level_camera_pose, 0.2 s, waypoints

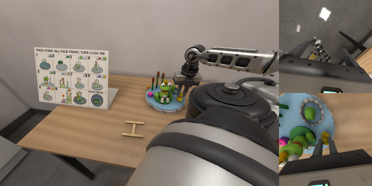R 222 338 404, 0 100 1, 99 0 -10, 19. L -458 278 -129, 0 100 0, -13 0 99, 110. Base. Head -53 39. Camera 411, 0 63 77, 100 0 0
R555584351500600501599500490019 L385570218500600500487500599110 B500500500 E500500

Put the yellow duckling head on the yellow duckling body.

R555586351500600500600500490010 E501500
